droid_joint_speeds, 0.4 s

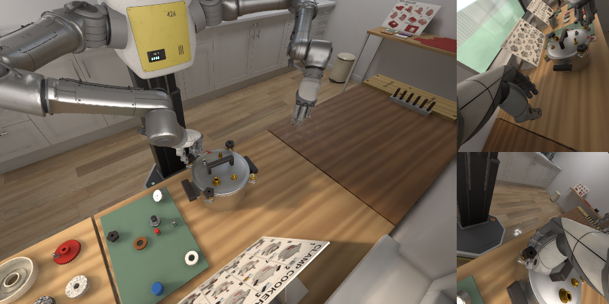R joints 78 61 -91 123 112 -44 -55, 472 -127 160, 0 -2 -100, -43 90 -2, 25, tips 15 29 134, 26 71 135, 6 70 135, -11 44 64. L joints 72 80 -83 118 90 -35 -2, 602 270 232, 0 0 -100, -57 82 0, 32, tips 15 -27 135, 26 -74 136, 7 -75 136, -11 -43 71. Torso joints 802. Base. Camera 956 -342 703, -55 44 -71, 61 79 2

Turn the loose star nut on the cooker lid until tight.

[-0.29, 0.26, -0.15, 0.45, -2.06, 0.45, 2.63, 0.90, -0.002, -0.004, 0.002, 0.000, 0.000, 0.000, 0.000, 0.000, 0.000, 0.000, 0.001, -0.005, 0.02, 0.01, 0.01, 0.00, 0.02, -0.02, 0.00, 0.70, 0.000, 0.000, 0.000, 0.000, 0.000, 0.000, 0.000, 0.000, 0.000, 0.000, 0.000, 0.000, -0.012, 0.000, 0.000, 0.000]
